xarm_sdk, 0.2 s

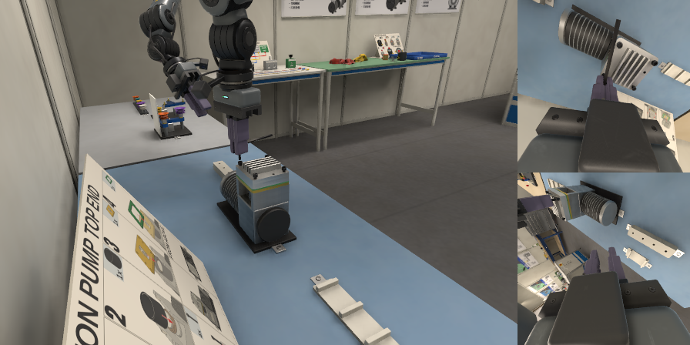R 299 -293 227, 0 71 -70, 0 -70 -71, 20. L 406 -51 202, 0 -1 -100, 15 99 -1, 4. Base. Camera 854 408 434, -67 -61 -42, -66 75 -3
right.set_servo_cartesian([298.9, -292.6, 227.4, -134.8, 0.1, -0.2])
right.set_gripper_position(178)
left.set_servo_cartesian([405.9, -51.0, 201.6, -179.7, 0.0, 171.3])
left.set_gripper_position(40)
base.move(0.0, 0.0, 0.0)

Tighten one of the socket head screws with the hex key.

right.set_servo_cartesian([299.1, -292.5, 227.4, -134.8, 0.1, -0.2])
left.set_servo_cartesian([406.3, -51.2, 202.0, -179.9, -0.2, 199.8])
left.set_gripper_position(0)
base.move(0.1, 0.0, 0.0)
